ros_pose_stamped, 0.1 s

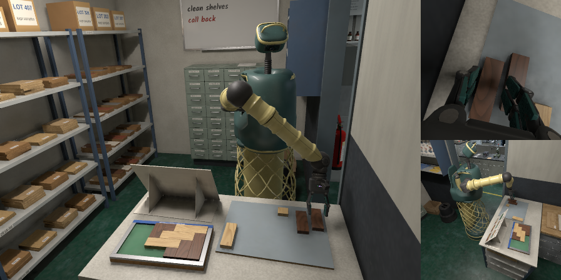R 668 176 72, 37 -6 -93, -16 -99 0, 57. Base. Camera 1777 -174 860, -93 -10 -36, -9 99 -5
pose: {position: {x: 0.6683, y: 0.1759, z: 0.0717}, orientation: {x: 0.978, y: -0.079, z: 0.191, w: 0.016}}
gripper: {position: 0.0573}
base: {forward: 0.0000, left: 0.0000, turn_left: 0.000}

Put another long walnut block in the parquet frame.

pose: {position: {x: 0.6682, y: 0.1768, z: 0.0634}, orientation: {x: 0.978, y: -0.079, z: 0.191, w: 0.016}}
